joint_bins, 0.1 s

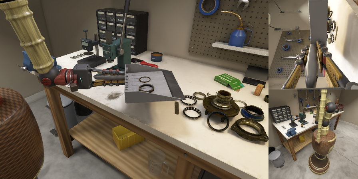R joints 26 -17 82 105 28 -80 -95, 443 -337 1057, 60 -80 -1, -1 1 -100, 21. Torso joints 260. Camera -40 -754 1380, 70 50 -51, 59 -81 1

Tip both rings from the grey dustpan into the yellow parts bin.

124 129 131 129 146 122 129 1 128
